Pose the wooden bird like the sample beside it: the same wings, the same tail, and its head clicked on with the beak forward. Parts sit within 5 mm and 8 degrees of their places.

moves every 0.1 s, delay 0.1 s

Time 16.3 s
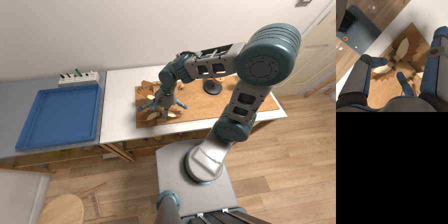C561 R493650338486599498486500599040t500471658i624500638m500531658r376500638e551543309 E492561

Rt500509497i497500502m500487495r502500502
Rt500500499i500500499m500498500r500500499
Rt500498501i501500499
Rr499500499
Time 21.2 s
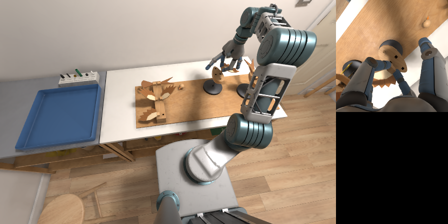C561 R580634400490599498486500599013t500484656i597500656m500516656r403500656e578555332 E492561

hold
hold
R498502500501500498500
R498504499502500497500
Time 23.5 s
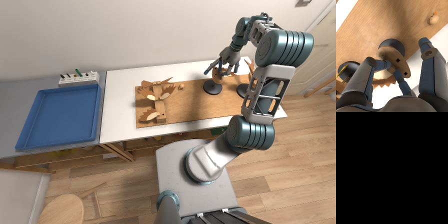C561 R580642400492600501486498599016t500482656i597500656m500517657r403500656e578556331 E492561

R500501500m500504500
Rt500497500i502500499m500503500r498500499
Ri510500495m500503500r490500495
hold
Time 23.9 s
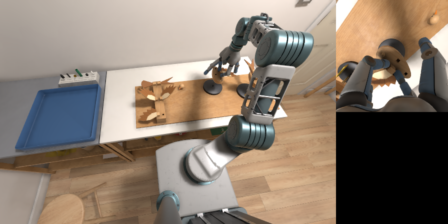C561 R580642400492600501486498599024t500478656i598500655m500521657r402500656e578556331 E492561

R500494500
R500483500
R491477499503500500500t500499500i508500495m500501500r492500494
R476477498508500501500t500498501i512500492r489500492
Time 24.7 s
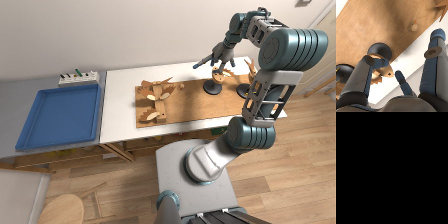C561 R563633399489598516487483598029t500476657i621500641m500524658r379500641e573549321 E492561

R443503496506500506500e489498491
R444505495504499507500
R444506496501499507500i501500499r499500499
R443507497499499506500
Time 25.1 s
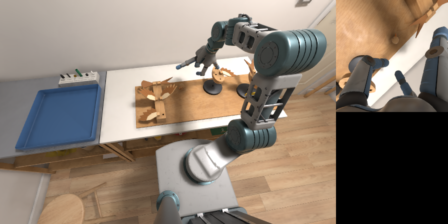C561 R539634397481595523488474596029t500476657i623500639m500524658r377500639e567547317 E492561

R444508497497499506500
R444509496495498505500
R444510497494498505500
R444512497492498504500
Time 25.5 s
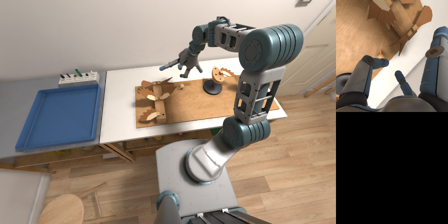C561 R516638396474595518488479597029t500476657i624500639m500524658r376500639e560548322 E492561

R446515498490498503500
R447519498489498502500
R455526498489498502500
R467534498490498501500e477524531
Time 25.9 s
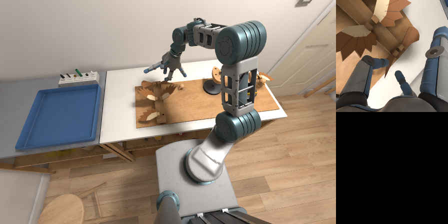C561 R493645394470595503486492599029t500476657i624500639m500524658r376500638e548553334 E492561

R481535500493499501500
R492529500
R498519500
hold
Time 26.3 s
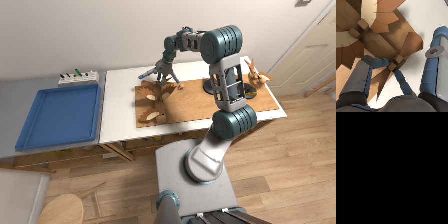C561 R486658393469595494485501599029t500476657i624500639m500524658r376500638e540561345 E492561

hold
Rm500501500
hold
Rt500506500m500494500
Rt500512500m500488500
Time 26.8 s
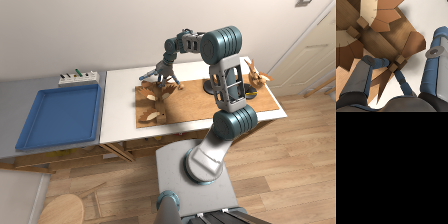C561 R486659394469595495485500599029t500476657i624500639m500524657r376500638e540562345 E492561

Rt500507500m500493500
Rt500505497i499500501m500491496r501500501
Rt500511493i496500503m500482489r504500503
Rt500516491i493500506m500475485r507500506
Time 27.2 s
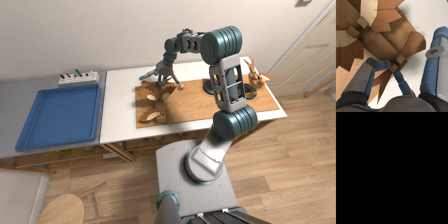C561 R486659394469595495485500599012t500484657i623500639m500516657r377500639e540562345 E492561

Rt500510495i493500506m500485492r507500506
Rt500507497i493500505m500489495r507500505
R500498500i493500505r507500505
R500490500i493500505r507500505
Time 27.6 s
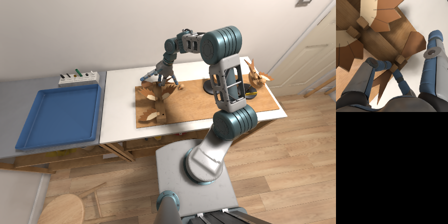C561 R486659394469595495485500599011t500485656i615500646m500515657r385500646e540562345 E492561

R501482500501499500500i493500505r507500505
R505480501503495500500i493500505r507500505
R510482502506491499500i493500504r507500504
R518484503508488499500
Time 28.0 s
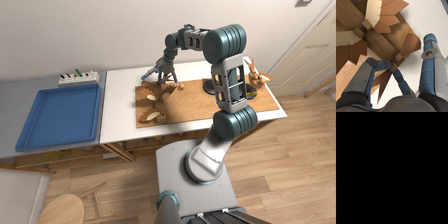C561 R487653394469595496482498598011t500485656i608500651m500515657r392500651e541559343 E492561

R525485504510486499500t500509496m500485492
R531486506511485498500t500511494i497500502m500483490r503500502
R534487507511485497500t500513493i496500502m500480488r504500502
R535487507510485496500t500514492m500477486
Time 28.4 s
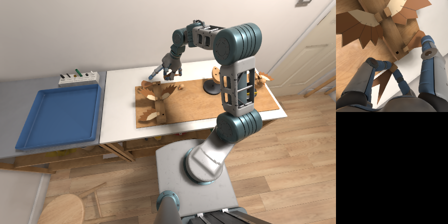C561 R498646396471596504461484591010t500485656i603500654m500515656r398500654e547555337 E492561

R536487508510484496500t500516491i499500500m500475484r501500500
R538487508509484495500i498500500m500474483r502500500
R539488508508484494500t500516491i498500501r502500501
R539488509507484493500
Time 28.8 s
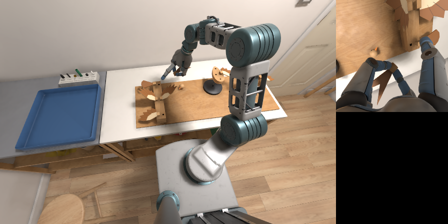C561 R511641399474596511443476579010t500486656i600500655m500514656r400500655e555552331 E492561

R539488509506484493500
R540488509505484492500e514503495
R540489509503483492500e513504499
R540490509501483492500
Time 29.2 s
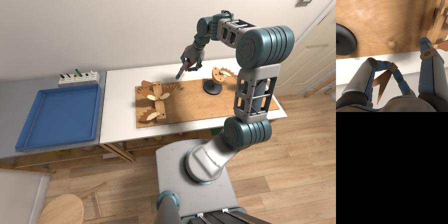C561 R530636403482597515422477558010t500486656i598500656m500514656r402500656e561552328 E492561

R539491510499483492500
R538492510497483492500
R537492509496483493500
R535494509494483494500
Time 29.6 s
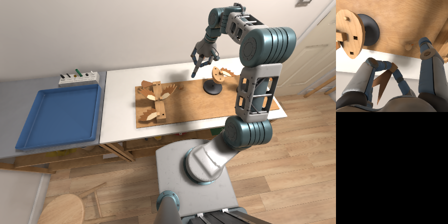C561 R547632407489599509408487537010t500486656i598500656m500514656r402500656e565554331 E492561

R535494509493484494500
R533496509492484494500
R531498509491484495500
R529500509489485496500
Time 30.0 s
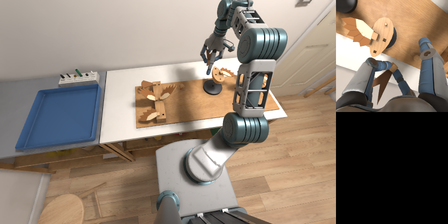C561 R561630410496600497401497515010t500486656i598500656m500514656r402500656e567559340 E492561

R527502508489486497500
R523505507489486498500
R519507506489487499500
R513510504491490499500
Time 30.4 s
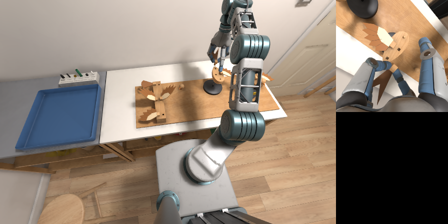C561 R572631413502598481400500495010t500486656i598500656m500514656r402500656e569571353 E492561

R506510503493493499500
R503505500496496500500
R500502500499498500500t500511494i499500500m500481488r501500500
Rt500506497i498500500m500489494r502500500
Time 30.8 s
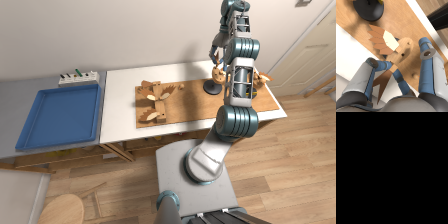C561 R575634414504596472401500486010t500486656i598500656m500514656r402500656e569579360 E492561

Ri499500500r501500500
hold
R500502500i501500500r499500500
R501504499501501501500
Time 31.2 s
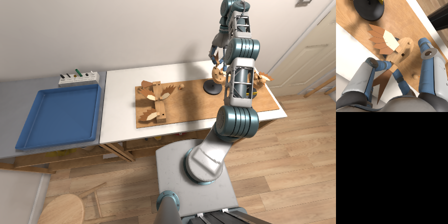C561 R575634414504596473401500485011t500485656i596500656m500515656r404500656e569579360 E492561

R502506499502501502500
R501506499
R500506500
R499507501
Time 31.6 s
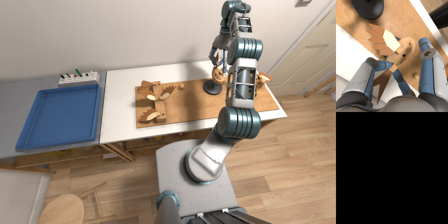C561 R575637413502597474401499486011t500485656i597500656m500515656r403500656e570578359 E492561

R500507500
hold
hold
hold
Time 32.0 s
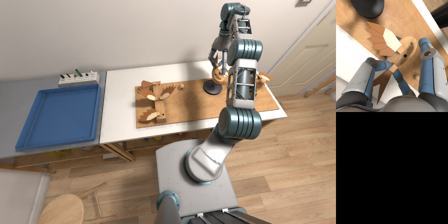C561 R575639413502597474401499486011t500485656i597500656m500515656r403500656e571579359 E492561

R500504500
R500508500499499499500
R500509500
R500508501
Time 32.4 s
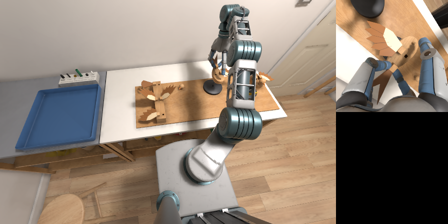C561 R575641413503596474401499485011t500485656i597500656m500515656r403500656e571580359 E492561

hold
hold
hold
Rt500503499m500494497
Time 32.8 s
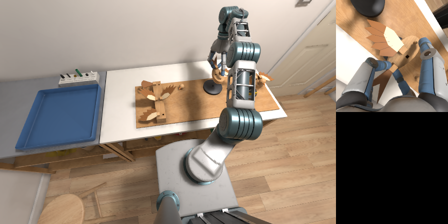C561 R575642414503596474401499485011t500485656i597500656m500515656r403500656e571582360 E492561

Rt500501500m500501500
Rt500498500m500502500
Rt500496500m500504500
Rt500489500i508500496m500510500r492500496
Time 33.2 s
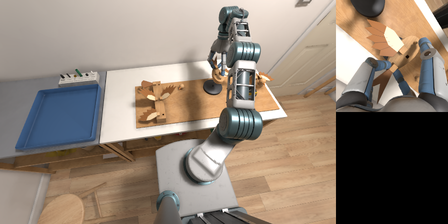C561 R575642414503596474401499485014t500483657i597500656m500517657r403500656e571582360 E492561

Rt500489500i515500491m500511500r485500491
Rt500492501i515500491m500508501r485500491
Ri514500490r486500490
R500496500i512500491r488500492
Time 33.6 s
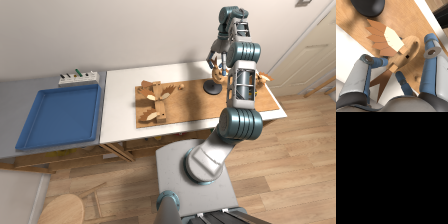C561 R575642414503596474401499485035t500472657i610500648m500527657r390500648e571582360 E492561

R500487500i509500493m500501500r491500493
R495481498r493500495
R485481496i504500497r495500496
R475486493i503500497
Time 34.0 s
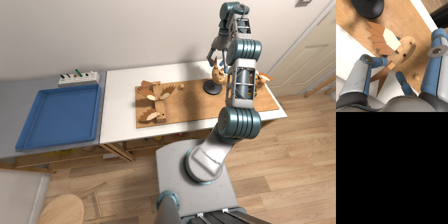C561 R574637413503596474401499485037t500472658i620500641m500528657r378500640e570579359 E492561

R467493490i503500498
R467498489
R473500491
R483500495
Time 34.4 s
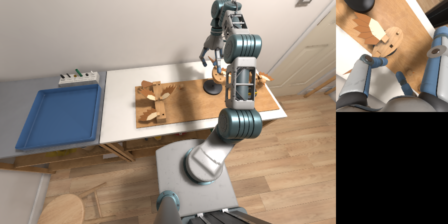C561 R561634409504596474401500485037t500472658i624500638m500528657r376500638e564572355 E492561

hold
hold
hold
R500500500
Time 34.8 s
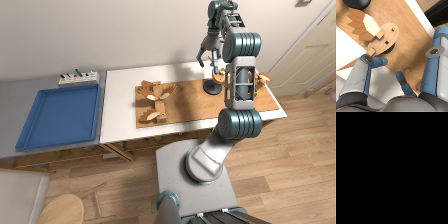C561 R558634408503596474401499485037t500472658i624500638m500528657r376500638e562570354 E492561

hold
Rt500491503i496500503m500509503r504500503
Rt500470506i486500510m500531506r513500510
Rt500449504i477500516m500552504r523500516
Rt500448497i474500515m500552498r526500515
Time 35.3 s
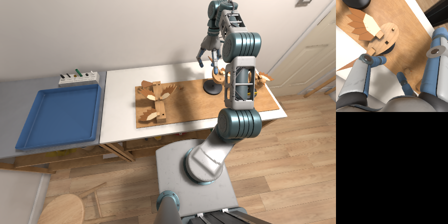C561 R558634408503596474401499485056t500461661i620500642m500537660r380500642e562570354 E492561

Rt500463494i481500511m500540494r520500511
Rr511500505
hold
Rt500498499
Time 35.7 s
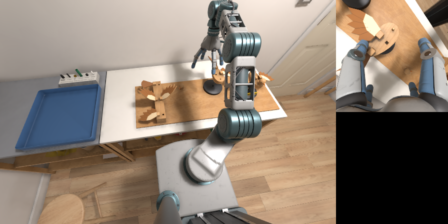C561 R558634408503596474401499485158t500410659i596500656m500587660r404500656e562570354 E492561

R499499500t500505499i493500500m500495499r507500500
R495493498502501500500t500512500i488500500m500489500r513500501
R488489496504501500500m500488500r512500500
R475497491506501500500t500511500i490500500m500489500r511500500
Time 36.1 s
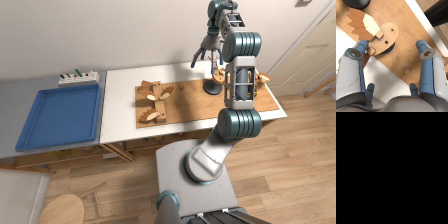C561 R558634408503597474401499486156t500412658i588500658m500588658r412500658e562569353 E492561

R464511488507501501500t500510499i490500499m500489499r510500499
R460523487508501501500t500510500i489500500m500489500r511500500e490495475
R461530487508501501500t500511500i489500500m500489500r511500500
R462533487508501501500t500512500i489500500m500488500r512500500
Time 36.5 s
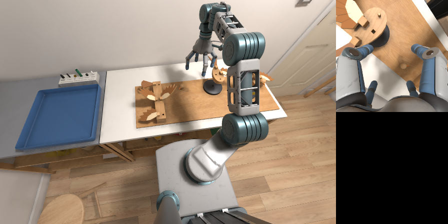C561 R545637404502599484401500487128t500426658i575500658m500574657r426500658e559565345 E492561

R463534488507501501500t500511500i489500500m500488500r511500500
R466535489507501501500t500511500i489500500m500489500r511500500
R470535490506501501500t500512500i489500500m500488500r512500500
R478529493505500501500t500512500i489500500m500488500r512500500
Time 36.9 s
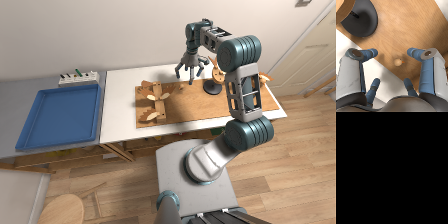C561 R530651400501600494401501489101t500440658i563500658m500561658r438500658e553565339 E492561

R486521496504500501500t500512500i488500500m500488500r512500500
R493511498t500512500i488500500m500488500r512500500
R498504498501500501500t500513500i488500500m500488500r512500500
R500500500t500512500i487500500m500487500r513500500
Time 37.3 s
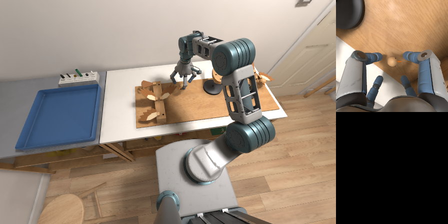C561 R523660397501600500401500489073t500455658i550500658m500547658r452500658e550566338 E492561

Rt500506500i487500500m500493500r511500500
Rt500504500i494500500m500494500r506500500
Rm500499499r501500499
Rt500505498i495500498m500493498r505500498
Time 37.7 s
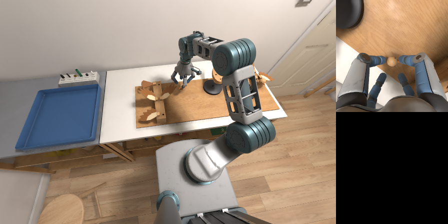C561 R523660397500600500401500489051t500466658i536500658m500536658r465500658e550566337 E492561

Rt500501500i497500500m500498500r502500500
hold
Rt500498501
Rt500499500
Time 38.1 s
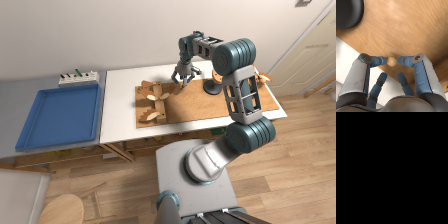C561 R523660397500600500401500489047t500467658i533500658m500533658r467500658e550566337 E492561

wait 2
R500510499500502500500
R501520499500503500500
R501525499
R501521500500501500500
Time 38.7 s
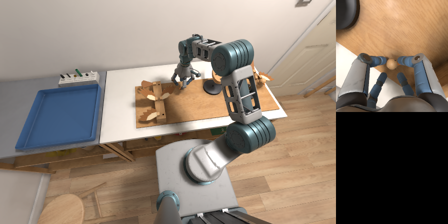C561 R523666397500600500400500492047t500467658i533500658m500533658r467500658e550568338 E492561

R500512500
R499504500
hold
hold
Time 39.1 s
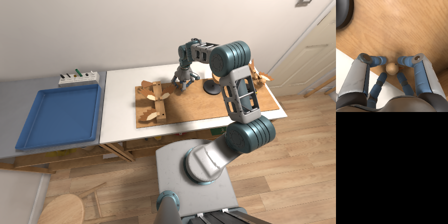C561 R523670397500600500400500492047t500467658i533500658m500533658r467500658e549570340 E492561

hold
Rt500512500i487500500m500488500r512500500
hold
Rt500504500i497500499m500497500r503500500
Rt500505498i491500496m500491497r509500497
